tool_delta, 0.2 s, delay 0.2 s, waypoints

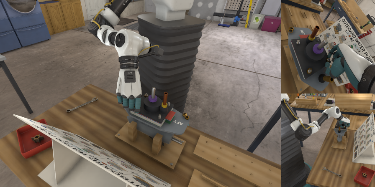R -17 371 402, 0 100 0, 8 0 -100, 6, tips 18 32 106, 20 62 108, 6 43 72, -10 40 63, -22 40 57. Base. Camera 562, 1 61 79, 100 -1 0

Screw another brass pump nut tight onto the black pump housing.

R501500501500501500494t500504501i498496500m500500503r500500502l501500503 B500500500
